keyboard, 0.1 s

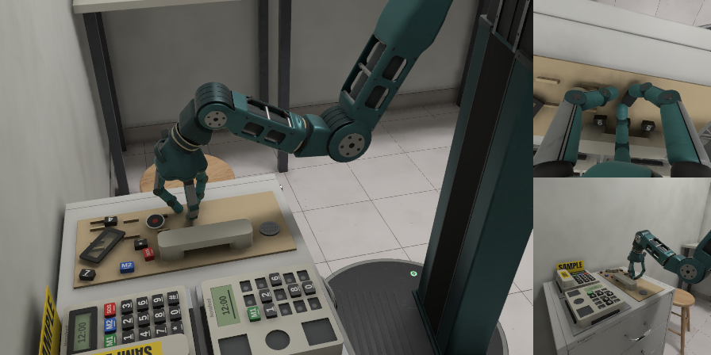R -162 673 834, 0 100 0, 100 0 -10, 21, tips 0 -15 150, 18 10 152, -18 11 152. Base. Camera 696, 0 58 81, 100 0 0

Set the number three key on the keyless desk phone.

> r7 x15
